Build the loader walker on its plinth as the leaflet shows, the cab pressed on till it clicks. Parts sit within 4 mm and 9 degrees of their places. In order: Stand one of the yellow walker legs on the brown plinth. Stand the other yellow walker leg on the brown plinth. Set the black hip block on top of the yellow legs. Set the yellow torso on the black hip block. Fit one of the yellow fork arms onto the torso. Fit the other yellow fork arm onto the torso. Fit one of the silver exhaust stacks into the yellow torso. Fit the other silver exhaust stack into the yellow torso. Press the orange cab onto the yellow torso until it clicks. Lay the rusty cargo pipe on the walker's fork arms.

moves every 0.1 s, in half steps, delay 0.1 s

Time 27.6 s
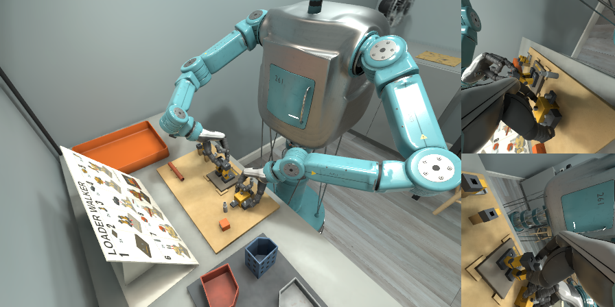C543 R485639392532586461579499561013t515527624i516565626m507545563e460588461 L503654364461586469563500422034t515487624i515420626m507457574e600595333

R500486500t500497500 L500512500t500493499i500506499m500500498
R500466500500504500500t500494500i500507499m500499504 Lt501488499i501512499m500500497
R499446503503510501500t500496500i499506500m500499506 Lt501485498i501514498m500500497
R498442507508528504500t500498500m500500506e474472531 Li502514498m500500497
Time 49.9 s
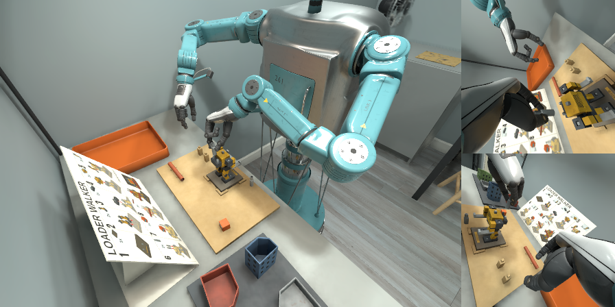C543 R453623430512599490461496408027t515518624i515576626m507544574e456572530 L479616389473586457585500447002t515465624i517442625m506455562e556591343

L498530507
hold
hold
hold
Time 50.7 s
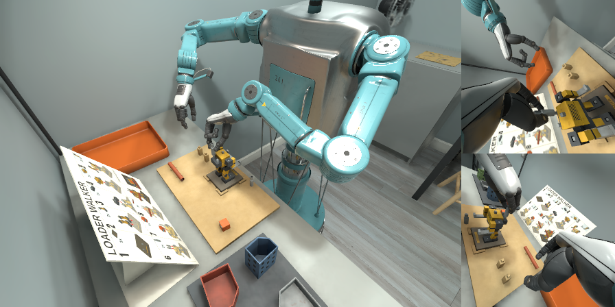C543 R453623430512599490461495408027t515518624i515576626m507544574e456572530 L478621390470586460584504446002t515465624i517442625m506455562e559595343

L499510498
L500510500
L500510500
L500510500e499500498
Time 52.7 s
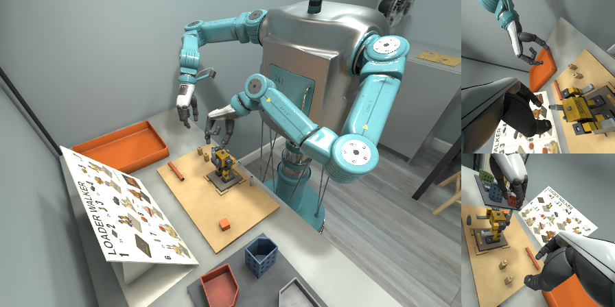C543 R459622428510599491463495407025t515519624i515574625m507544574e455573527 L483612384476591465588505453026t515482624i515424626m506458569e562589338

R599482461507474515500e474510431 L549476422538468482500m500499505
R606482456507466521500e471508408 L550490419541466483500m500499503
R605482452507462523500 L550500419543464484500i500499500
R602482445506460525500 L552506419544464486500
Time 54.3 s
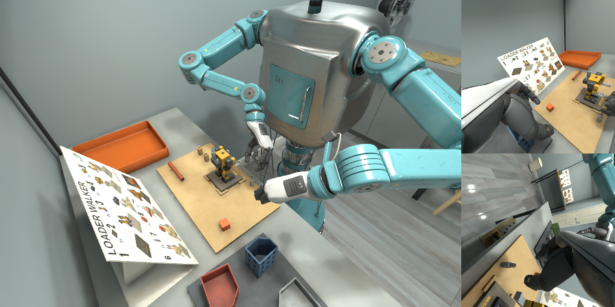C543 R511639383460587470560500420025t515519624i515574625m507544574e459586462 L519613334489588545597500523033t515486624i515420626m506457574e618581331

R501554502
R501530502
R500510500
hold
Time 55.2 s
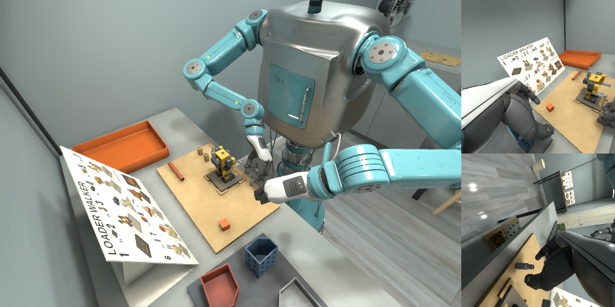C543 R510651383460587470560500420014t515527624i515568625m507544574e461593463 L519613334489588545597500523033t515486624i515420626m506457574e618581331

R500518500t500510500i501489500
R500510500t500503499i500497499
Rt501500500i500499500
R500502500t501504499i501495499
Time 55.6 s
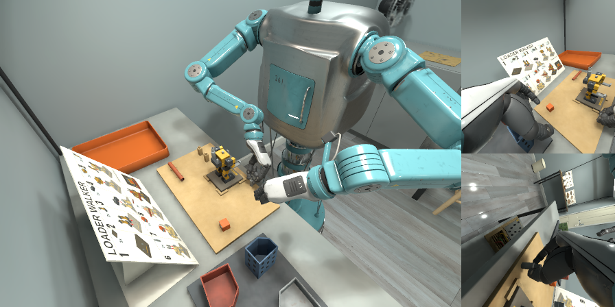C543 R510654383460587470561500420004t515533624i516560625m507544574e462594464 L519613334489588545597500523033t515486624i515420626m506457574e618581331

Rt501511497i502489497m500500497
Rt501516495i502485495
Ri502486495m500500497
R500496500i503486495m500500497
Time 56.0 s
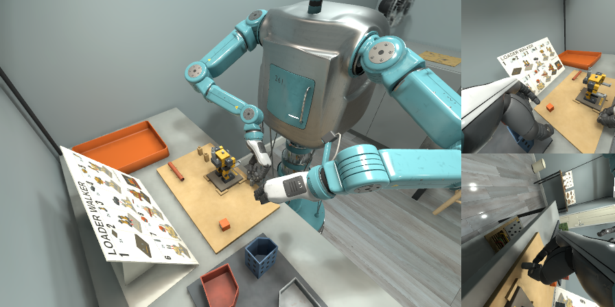C543 R510654383460587470561500420001t515535624i516558625m507544571e462595464 L519613334489588545597500523033t515486624i515420626m506457574e618581331

R500474500500498500500m500500497
R498448501500494500500m500500497
R494430502500480500500e470432499
R492422502500464500500t503514495m500500497e461404504
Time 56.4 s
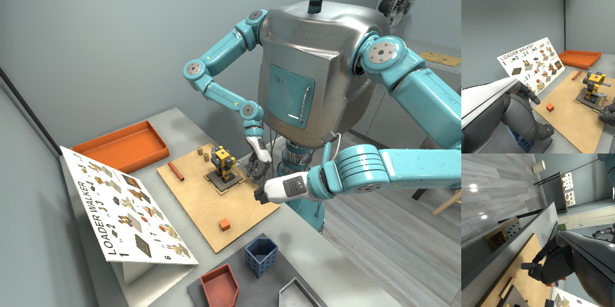C543 R510646383461587469564500423001t515535624i517558625m507544568e459587463 L519613334489588545597500523033t515486624i515420626m506457574e618581331

R487420504500452500500e461382508
R483426505502448499500m500500497
R482442502502458499500
R482460502500470500500m500501498
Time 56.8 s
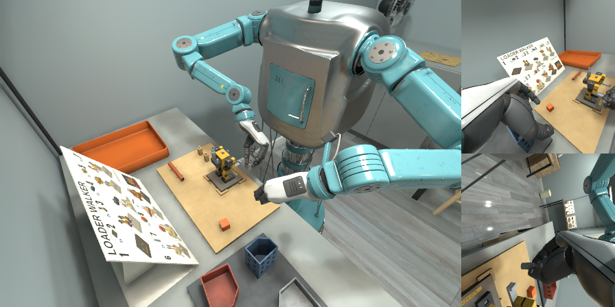C543 R508630383474587458585501448001t515535624i517559625m507544565e452562465 L519613334489588545597500523033t515486624i515420626m506457574e618581331

R484470501499476498500
R484472503502478499500e511416494
R482472502500480500500
R474474498500478500500
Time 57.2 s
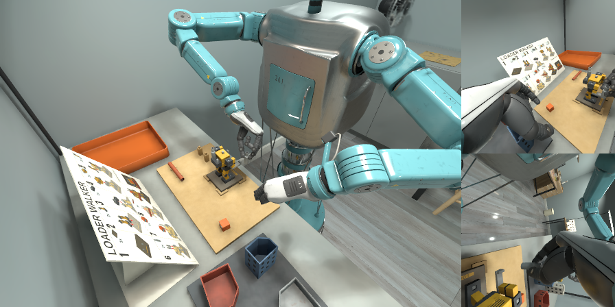C543 R505624384482587454593500464002t515535624i517559625m507545563e454545465 L519613334489588545597500523033t515486624i515420626m506457574e618581331

R468476499500474500500e479542534
R466478504500470500500e477568539
R462478506500468500500e483568533
R449484505500462500500
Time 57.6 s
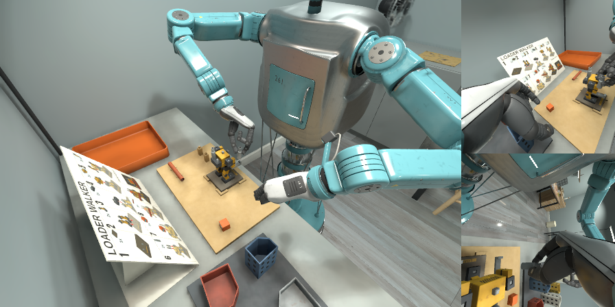C543 R497618384492587451599500486002t515535624i517559625m507545563e450557472 L519613334489588545597500523033t515486624i515420626m506457574e618581331

R437492507500460500500
R435498506500466500500 L500500500
R441504506500474500500t504514495
R457516503500486500500
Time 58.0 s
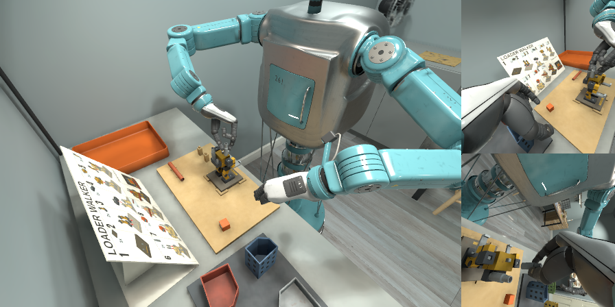C543 R486617385504587450600500508002t515535624i517559625m507545563e450565473 L519613334489588545597500523033t515486624i515420626m506457574e618581331

R473524500500494500500
R487518500
R496506501501500502500
hold
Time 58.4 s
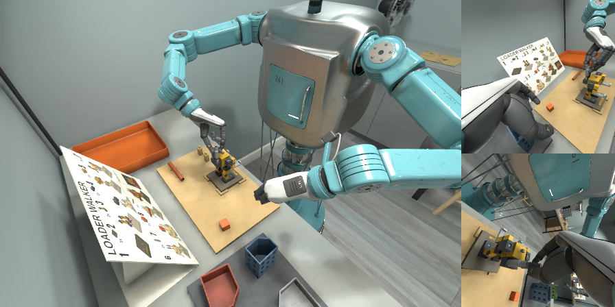C543 R481620385507587450599499513002t517535624i517559625m507545563e450568472 L519613334489588545597500523033t515486624i515420626m506457574e618581331

hold
R501500497
R501504497501500497500
R503508497503500495500
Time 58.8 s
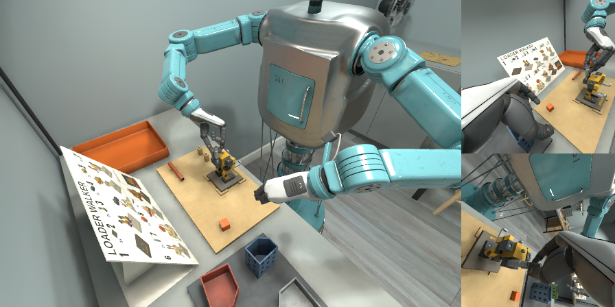C543 R481620385507587451599500513002t517535624i517559625m507545563e450568472 L519613334489588545597500523033t515486624i515420626m506457574e618581331

R503510497
R501510497e501498497
R500508500
R498508501
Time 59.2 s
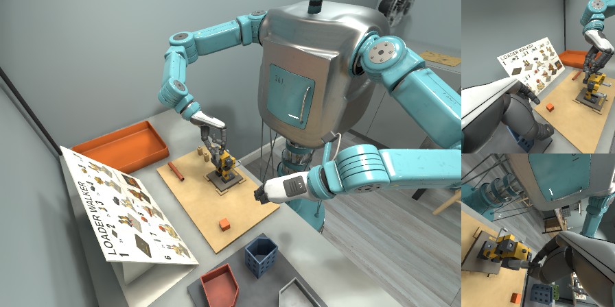C543 R481622385508587452599498513002t517535624i517559625m507545563e451568471 L519613334489588545597500523033t515486624i515420626m506457574e618581331

R500510500
R500510500
R500510500
R500508500
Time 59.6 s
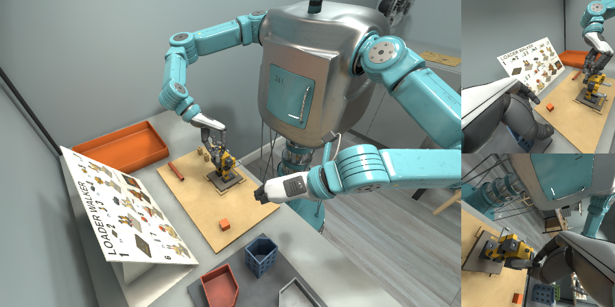C543 R481624385509587452599498513002t517535624i517559625m507545563e451570471 L519613334489588545597500523033t515486624i515420626m506457574e618581331

R500506500
hold
hold
Rt501510497i500490496 L484514503499490498500
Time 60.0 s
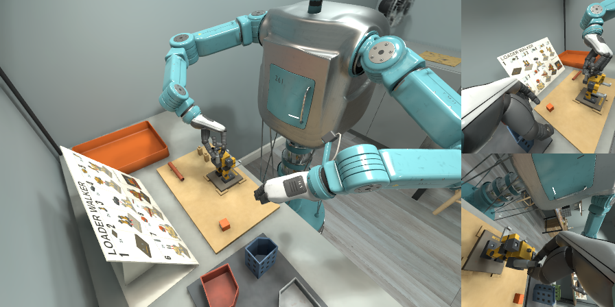C543 R481625385508587451599498513002t517535624i517559625m507545563e451570471 L519613334489588545597500523033t515486624i515420626m506457574e618581331

Rt500503499i500497499 L471528507497478499500
R500500500t500499500i500501500 L466534511495462497500
Rt501499500i501501500 L469532510492450496500
R500494500t501498500i501502500 L470530512491440497500
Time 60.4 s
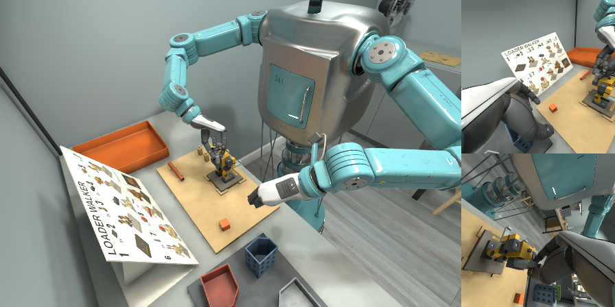C543 R481625385508587452599498513004t516534624i517560625m507545563e451570471 L512620336481590539588499547033t515486624i515420626m506457574e616584331

R498486501t500498500i500502500 L468530510491436497500
R497464503500502500500t500494500i500506500m500499502 L468528510492434494500
R492446507502506499500t499488500i499511500m500499505 L467528508494434494500
R473442521506518500500t499488500i499512500m500498507e487456531 L469528508494434494500
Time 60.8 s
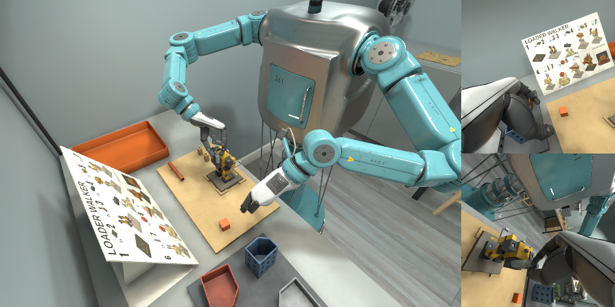C543 R480618386508587452599497511013t516527624i517567625m507544565e450567472 L505626338470593522558499582033t515486624i515420626m506457574e605595333

R455452537513532500500i499508500m499499507 L469528508495434491500
R442474548519544500500i499504500m499500505 L467528508494434489500
R437496551521550500500i499501500m500501504 L465530509496434489500
R435510552522552497500e493478557 L467532508499434490500
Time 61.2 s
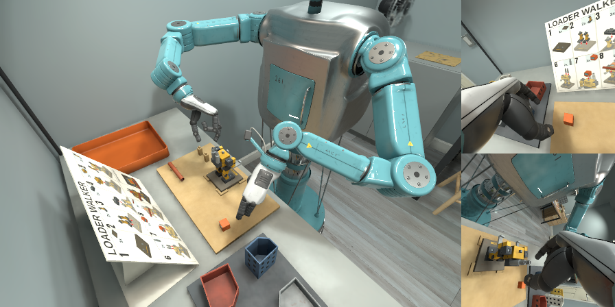C543 R470612394496592461599498486025t515519624i516575625m506543572e447559484 L499631339469595506520500598033t515486624i515420626m506457574e584606341

R436516550522552495500m500500501e496482554 L469532510499436490500
R444518543519546494500e499486542 L471528509499446490500e413500538
R451518538515540493500e499490536 L474524510501456491500e424452497
R453518536515538493500 L477524505502460493500e431428480
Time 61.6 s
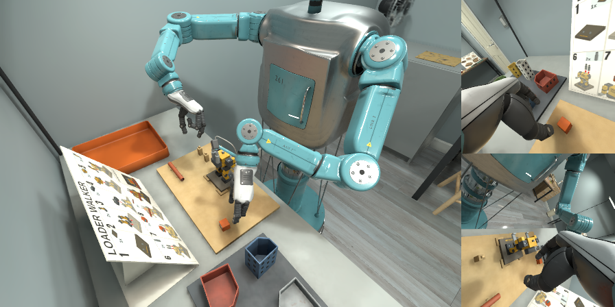C543 R457616404489597477588499452025t515519624i515575625m506544574e446556494 L493638340476597494477500597033t515486624i515420626m506457574e565605347

R451518537514540491500 L477530501503460495500e435446500
R449518537514540491500 L474536504503468495500e445478524
R449520539512534492500 L480540504501482497500e466500525
R453518536508526493500 L489538504e486508517
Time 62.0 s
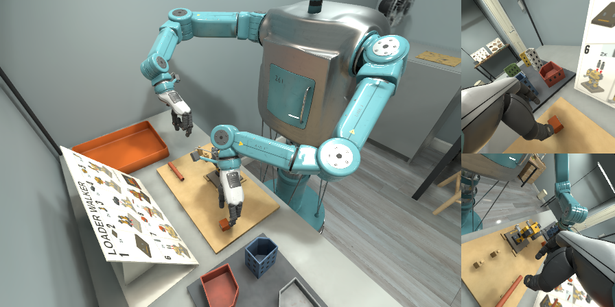C543 R447620413490599491570500429025t515519624i515575625m506544574e446555500 L488644341482598490453500588033t515486624i515420626m506457574e554598350

R462516531505514496500 L496524501
R470510524502506499500 L500508500500500500500
R483506514500502500500
hold
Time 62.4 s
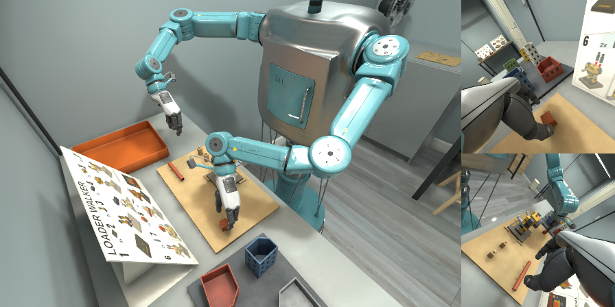C543 R439623419492600494563501422025t515519624i515575625m506544574e447557504 L487649341482598490452500588033t515486624i515420626m506457574e553599351

hold
R498512488503512497500 L500514500t500499500i500501500
R497524478506524492500 L499530503t500493500i500507500
R496530474510538486500 L499534503t500488500i500512500
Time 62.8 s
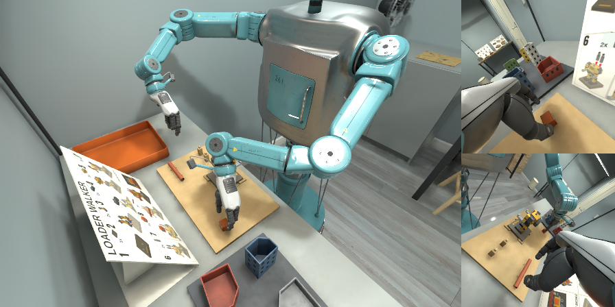C543 R439625417494600497556501417025t515519624i515575625m506544574e446558501 L487652341482598490452500588031t515485624i515422626m506457574e553600352

R494528475512552484500 L500526500t500488500i500513500
R495526477510558480500e499490477 L501518502t500490500i500513500
R493524479509560476500e500490479 L500510500t500491500i500506500
R491526480507562475500 L500506500t500495500
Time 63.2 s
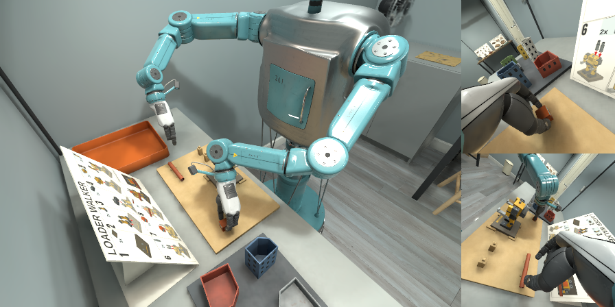C543 R438630413507600504525502403025t515519624i515575625m506544574e446557496 L487656342482598490452500588013t515473624i515435626m506457574e553602353

R492526482503562476500 L500504500t501485495i503518493m500500499
R494528481500562475500 Lt504469487i507534484m500500497
R495526483497562476500 Lt505459478i509543474
R495528485495560477500 Lt505458478m500500497
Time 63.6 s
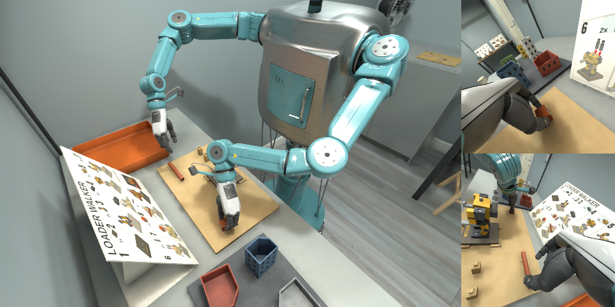C543 R437636409527596499480504402025t515519624i515575625m506544574e446557494 L487656341482598490452500588010t515471624i515437625m506457572e553602353

R495526485492560475500 Lt506457477i510544474m500500497
R497528484488560476500 Li510544473m500500497
R498526486488556481500 L500498500t505459478i509544474m500500497
R499522490489540487500 L501488502t505461480i509542476m500500497
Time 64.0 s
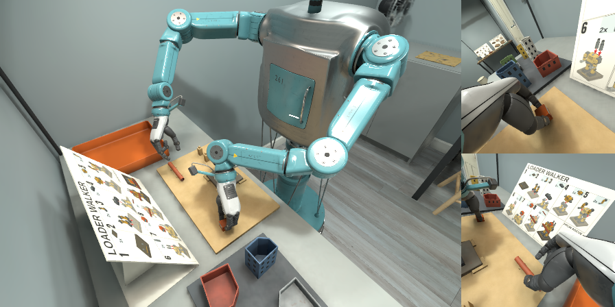C543 R437642404538589475437506422025t515519624i515575625m506544574e447552489 L487656342482598490452500588009t515470624i515436625m507456568e553602353

R495516491493526492500e504490472 L499476503503502501500t504463482i508541478m500500497
R496516495494520494500e500510492 L499468504500504500500t504465483i508539479m500500497
R496518495496520495500e499516496 L500466506500506500500t504466485i507537481m500500497
R498526494497516497500e500520492 L500458515500520500500t504467486i507536482m500499498
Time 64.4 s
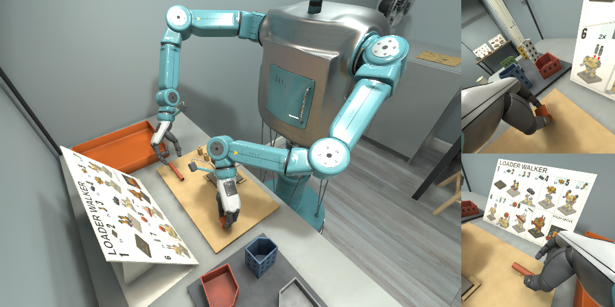C543 R437645403538586466426506433025t515519624i515575625m506544574e447553485 L487651342481598490454500589009t515470624i515437625m507456565e554600351

R500536494497508499500e500530487 L500446525500540500500t504468486i507535483m500499498
R501528496 L499446532500556500500m500499499
R501512497499502498500 L499454530500562500500t504469487
L501464529500564500500e535474459
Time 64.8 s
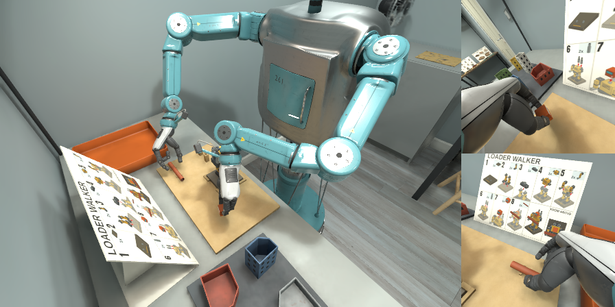C543 R436651401537585463423506437025t515519624i515575625m506544574e447557483 L486640348479598497483500599010t515471624i515437625m507455563e560596344

R499500498500500500500 L500464527500566500500e537470459
L500466527502566499500e539470463
R500498500 L499466530502566499500e536472468
L499466532500566500500e535472472
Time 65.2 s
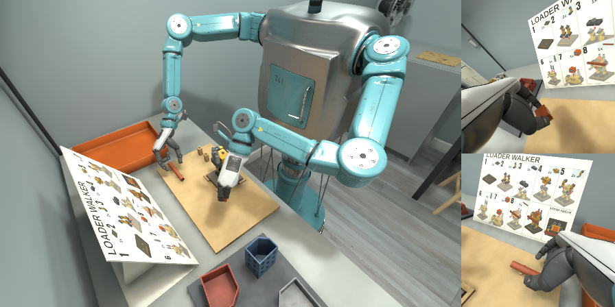C543 R436651401538585462423506437025t515519624i515575625m506544574e447557483 L486633354480598507531500595010t516471624i515437625m507455563e567590336

L499468530500564500500t503468486e534472475
L497468530500564500500e531470478
L498468532502566499500
L498468532502566499500t503466485i507536482
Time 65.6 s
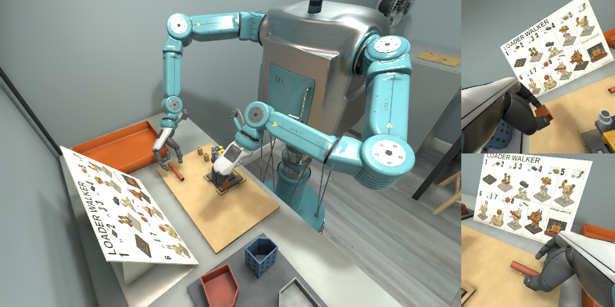C543 R436651401537585462423506437025t515519624i515575625m506544574e447557483 L486625362487598516576500565010t515471624i515437625m507455563e574584331

L498468532500566500500
L498468532501566502500
L498470532501564502500
L498470532500564500500
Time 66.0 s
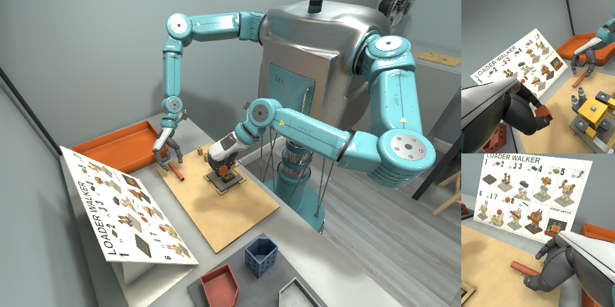C543 R436651401538585462423506437025t515519624i515575625m506544574e447557483 L486619369494598520596500528010t515471624i516437625m507455563e576579329

L496470535500566500500
L495472537500566500500
L497474539500566500500
L498476540500566500500
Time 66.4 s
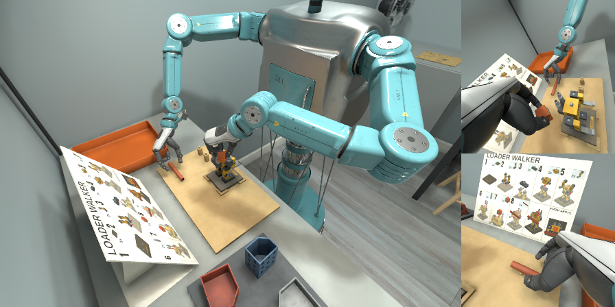C543 R436651401537585462423506437025t515519624i515575625m506544574e447557483 L486613376504598520598500480010t515471624i516437625m507455563e571575330

L498478540500566500500
L497488545500564500500
L499498549500560500500t505467486e445498526
L499518542500550500500
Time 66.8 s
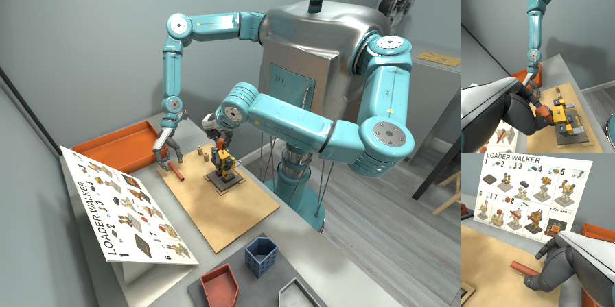C543 R436651401537585462423506437025t515519624i515575625m506544574e447557483 L486610387513598516575500434010t515471624i516437625m507455563e561575334

L499538532500538500500
L500548519500522500500
L500548508500510500500
L501532502
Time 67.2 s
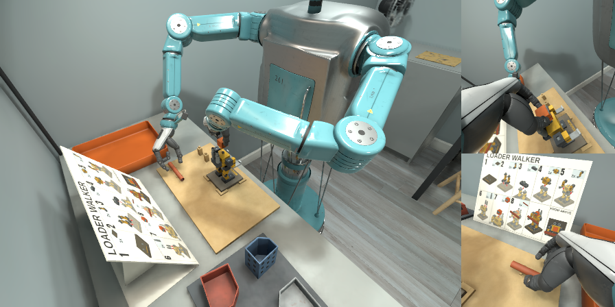C543 R436651401537585462423506437025t515519624i515575625m506544574e447557483 L486617391516598513561501421010t516471624i516437625m507455563e556579338

hold
hold
hold
L497502499502500499500
L496504499504502501500
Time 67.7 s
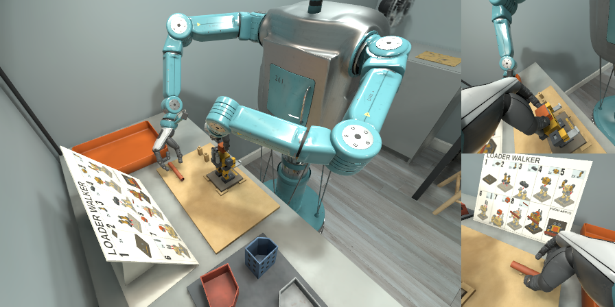C543 R436651401537585462423506437025t515519624i515575625m506544574e447557483 L486620391516598513561501421010t516471624i516437625m507455563e556580338

L496508501506502500500
L498510501
L500510500
L500508500
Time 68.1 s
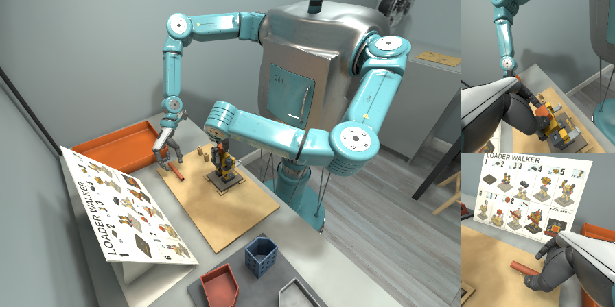C543 R436651401538585462423506437025t515519624i515575625m506544574e447557483 L485622391516597516560503420010t516471624i516437625m507455563e556582339

L500510500
L500512500
L500512500
L500512500
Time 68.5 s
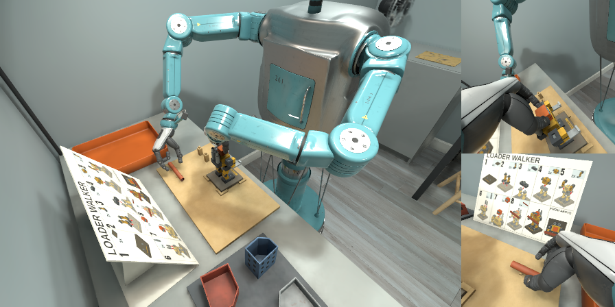C543 R436651401537585462423506437025t515519624i515575625m506544574e447557483 L485624391516597516560503420010t516471624i516437625m507455563e556583339

L502514499500498500500
L502518499
L502522499
L502526499t503466485
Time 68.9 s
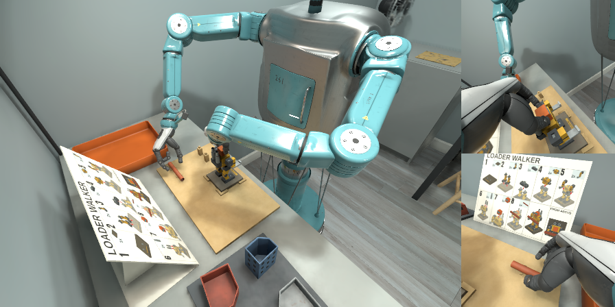C543 R437651401537585462423506437025t515519624i515575625m506544574e447557483 L485624391515597517561504421010t517471624i516437625m507455563e557584339

L502530499499498498500t503465484i507537481
L502536499
L502538499t503462483i507539479
L501540497t503461482i508539478
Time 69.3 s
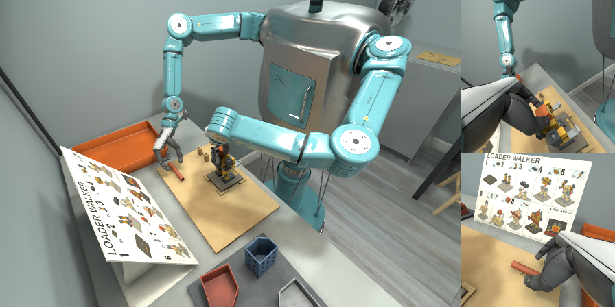C543 R437651401537585462423506437025t515519624i515575625m506544574e447557483 L485625392515597517562504421010t517472624i516438625m507455563e557584339

L503536497
L504530499
L504526499t503460481i508539478
L504520499
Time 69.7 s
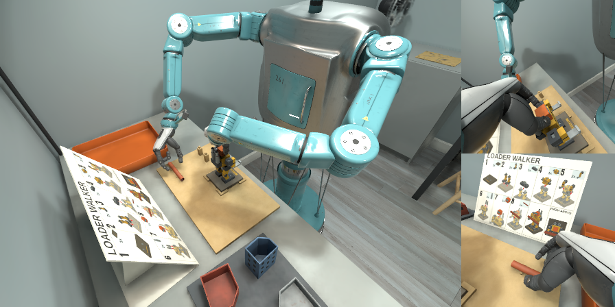C543 R437651401537585462423506437025t515519624i515575625m506544574e447557483 L485625392515597517562504421010t517472624i516438625m507455563e557584339

L503516497
L501512497
L501508497
L502504499
Lt504461482i508538479
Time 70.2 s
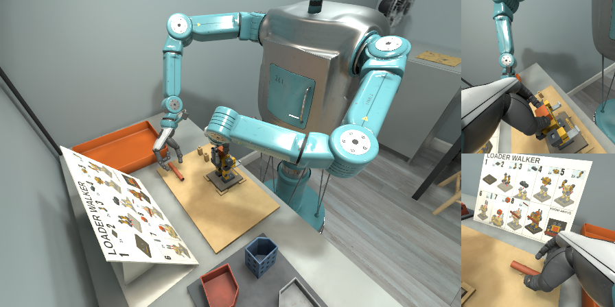C543 R436651401537585462423506437025t515519624i515575625m506544574e447557483 L485624392516597517562504421011t516472624i515438625m507455563e557584339

L501504497
Lt504462483i508537480
hold
R500504500t500502500i500498500 Lt502471489i505529487
R500516500t500508500i500492500 Lt501490498i502510497
R500528500t500511500i500488500 L501502497t500501500i499500500
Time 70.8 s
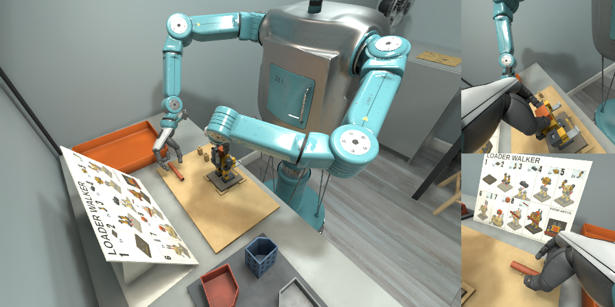C543 R437651401537585462423506437024t516520624i515574625m506543574e447558483 L485624392516597517562504421011t516472624i516438625m507455563e557584339

R500532500t499511500i500488500 Lt500501500i499499500
R500528500t500510500i501489500 Lt500501500i499499500
R500520500t500505500i501494500 L502500499t500502500i500498500
R500512500i500496500 L500498500t500505500i500495500m500500502
